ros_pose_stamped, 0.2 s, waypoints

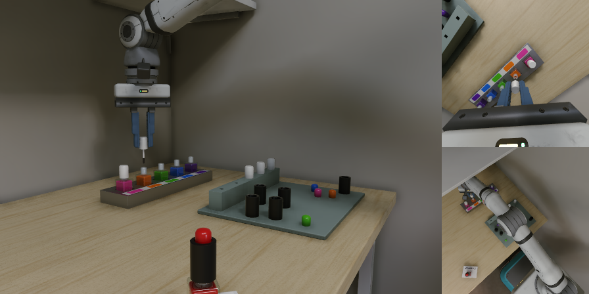R 788 -25 119, -1 1 -100, 65 76 0, 17. Camera 239 583 225, 50 -85 -14, -86 -51 1
pose: {position: {x: 0.7877, y: -0.0255, z: 0.1192}, orientation: {x: -0.346, y: -0.938, z: -0.002, w: 0.003}}
gripper: {position: 0.0171}

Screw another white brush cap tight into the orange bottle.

pose: {position: {x: 0.7880, y: -0.0254, z: 0.1089}, orientation: {x: -0.347, y: -0.938, z: -0.002, w: 0.003}}
gripper: {position: 0.0005}
